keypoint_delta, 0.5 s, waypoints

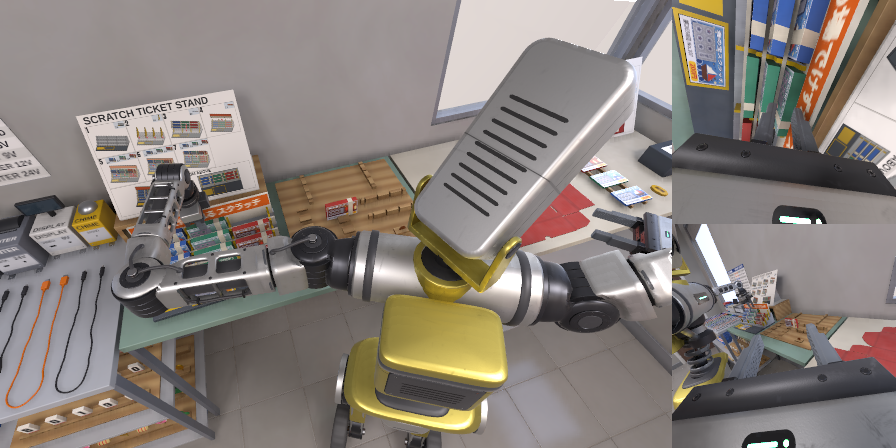R 559 557 474, -87 0 49, 49 0 87, 60. L -408 686 626, -7 97 21, -33 -23 92, 22. Base. Camera 852, -2 75 66, 100 3 0

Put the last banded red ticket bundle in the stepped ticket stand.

L533444509500501495500499495
